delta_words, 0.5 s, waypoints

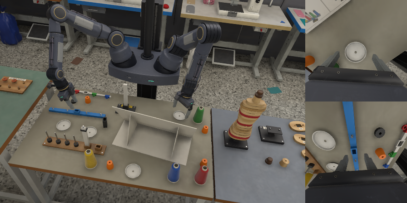R -408 1019 991, 28 96 -3, 11 0 99, 50. L 241 1051 1000, -11 99 -8, -60 0 80, 104. Base. Camera 1099, 4 70 71, 100 -6 0

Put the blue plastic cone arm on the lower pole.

R left 32 down 18 near 4 tipright 2 L right 0 B500500500
